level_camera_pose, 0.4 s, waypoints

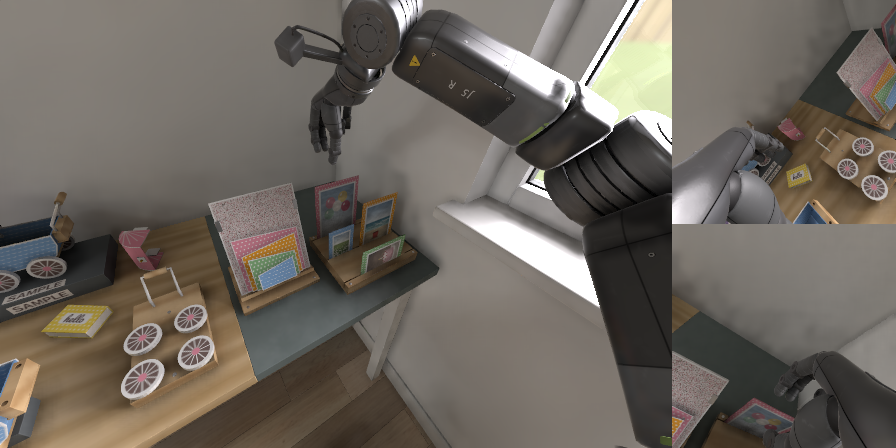R -12 176 442, -3 100 6, -42 -6 90, 38, tips 15 19 124, 24 71 125, 6 74 125, -10 40 67, -22 39 60. L -363 147 106, 0 100 0, 18 0 -98, 96, tips 15 12 123, 21 -106 124, 4 -106 125, -13 -107 122, -28 -104 102. Base. Head -11 29. Camera 1269, 2 63 78, 100 -3 0
R497544361497600506458494590038t500500500i500500500m500500500r500500500l500500500 L409537276500600500518500402096t500500500i500500500m500500500r500500500l500500500 B500500500 E500500

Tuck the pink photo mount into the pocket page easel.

R502561378495600508447490585024t500508500i500495500m500491500l501500500
